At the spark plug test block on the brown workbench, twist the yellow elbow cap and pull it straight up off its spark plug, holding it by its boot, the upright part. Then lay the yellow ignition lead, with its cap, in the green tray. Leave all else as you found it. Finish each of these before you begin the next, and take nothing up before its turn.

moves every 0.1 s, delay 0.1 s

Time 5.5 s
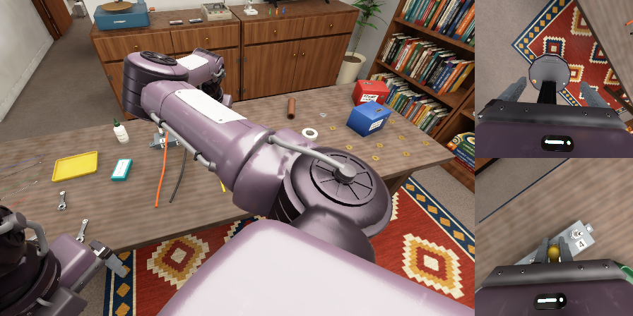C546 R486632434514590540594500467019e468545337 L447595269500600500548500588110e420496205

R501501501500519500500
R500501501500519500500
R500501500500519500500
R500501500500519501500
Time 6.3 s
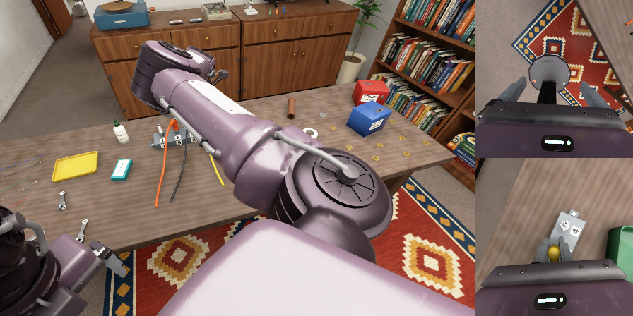C546 R488632432532590528567500426019e474543342 L447595269500600500548500588110e420496205

R498495502500505501500
R498492502
R497488502
R497485502
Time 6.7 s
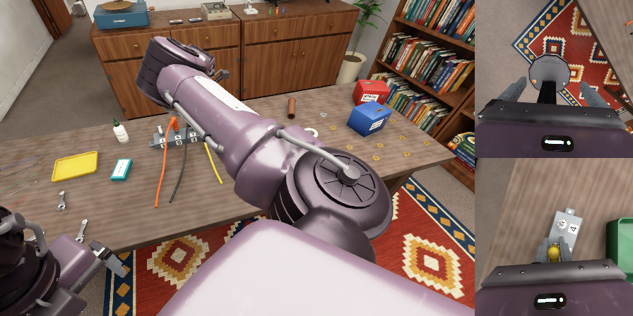C546 R488631431533591525562499421019e474542341 L447595268500600500548500588110e420495204

R497482502
R497481502
R497481502
R497481502
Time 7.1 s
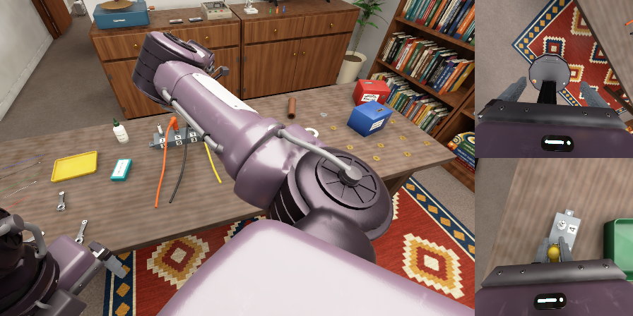C546 R487624432533591527562501421019e474538342 L447594268500600500548500588110e420496205

R500480503 L499503504
R502470502500499499500
R506461499500498498500
R511455495502496498500
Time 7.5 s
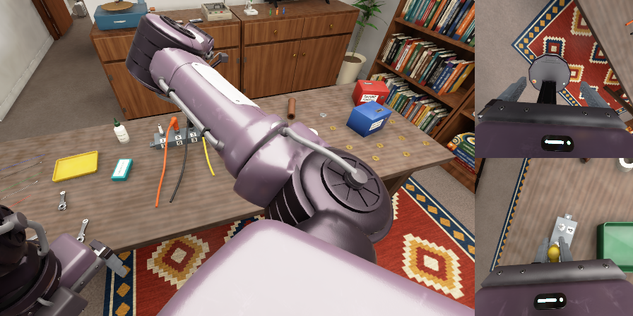C546 R488613432533590528563501422019e473530338 L447595269500600500548500588110e421496205

R518453492503494497500
R521453491504493496500
R521453491504492495500
R523455491504492495500
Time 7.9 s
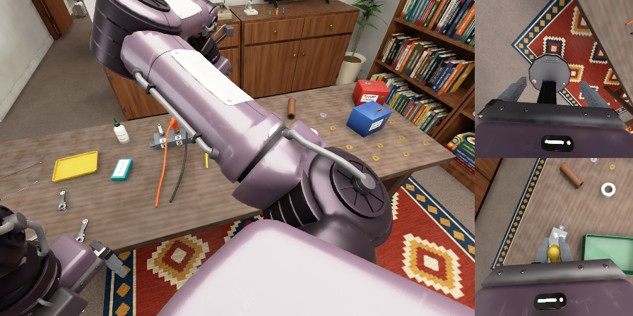C546 R496591428534587536570502429019e467521327 L447595269500600500548500588110e421496206

R525457489504492496500
R529461486504493496500
R535467483504493496500
R539475481503494497500
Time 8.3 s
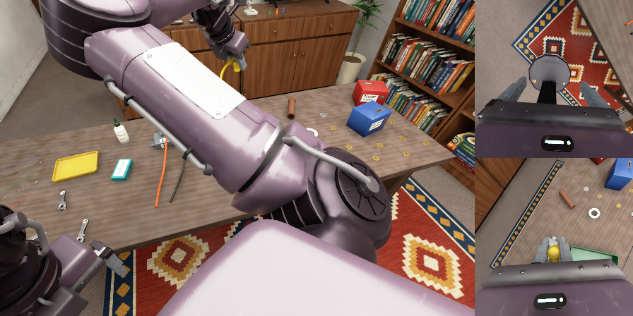C546 R508572422535582546578501438019e464516317 L447595269500600500548500588110e421496206

R542484479502495497500
R545492478502496497500
R545499477502497498500e499494490
R543503477502497498500e502492494
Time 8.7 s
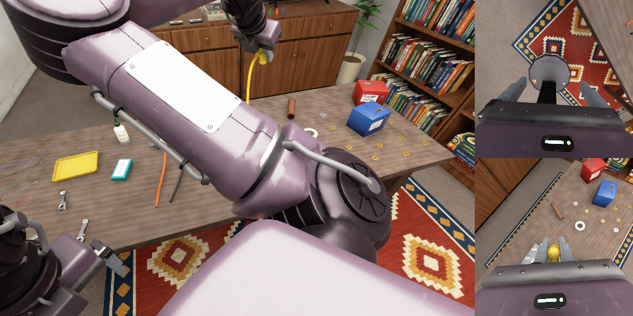C546 R530565410534578552583501445019e463514314 L447595269500600500548500588110e421496206

R540503479501497498500e503493498
R532502483
R521503490500499499500
R511503496
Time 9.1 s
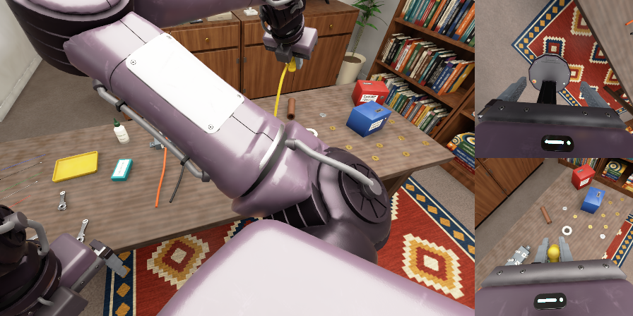C546 R543566402534577554585500447019e465512316 L447595269500600500548500588110e420496206

R504502499
hold
R499501502500500500500
hold
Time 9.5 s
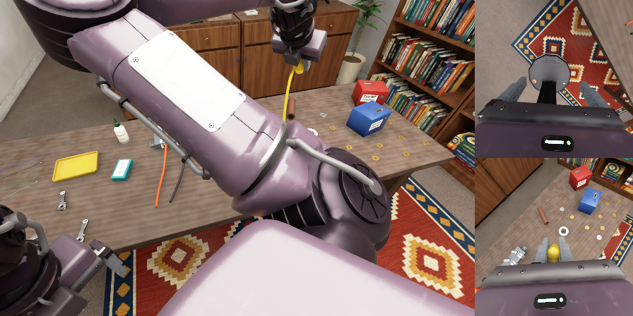C546 R545566401534577555585500448019e465512316 L447595269500600500548500588110e420496206

hold
hold
hold
hold
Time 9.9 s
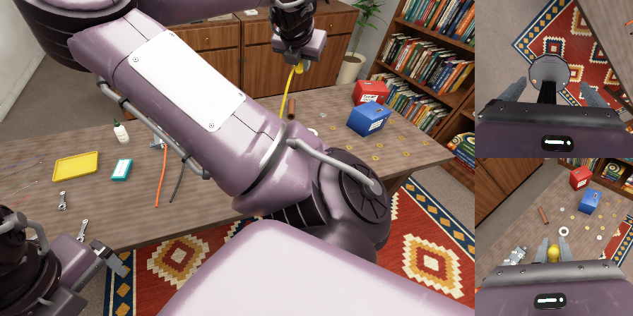C546 R545566401534577555585500448019e465512316 L447595269500600500548500588110e420496206

hold
hold
hold
hold
